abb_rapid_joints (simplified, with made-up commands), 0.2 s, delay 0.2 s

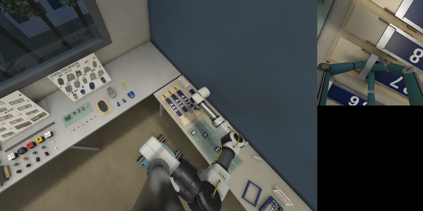R joints 65 8 -91 83 65 -83 -3, 546 91 16, 0 0 -100, 17 98 0, 12, tips 0 -17 199, 5 7 197, -8 7 197. Torso joints 454. Base. Camera 21 35 1145, 26 25 -93, 69 -72 0
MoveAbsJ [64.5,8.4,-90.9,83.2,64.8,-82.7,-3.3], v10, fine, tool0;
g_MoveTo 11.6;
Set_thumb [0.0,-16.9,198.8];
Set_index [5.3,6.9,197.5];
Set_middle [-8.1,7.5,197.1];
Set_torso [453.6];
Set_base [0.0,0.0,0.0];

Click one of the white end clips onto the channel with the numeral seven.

MoveAbsJ [64.7,8.5,-90.8,83.5,65.0,-83.0,-3.2], v10, fine, tool0;
g_MoveTo 16.3;
Set_thumb [0.0,-14.7,198.0];
Set_index [10.8,3.9,198.2];
Set_middle [-15.8,7.8,199.0];
Set_base [0.1,0.2,0.0];
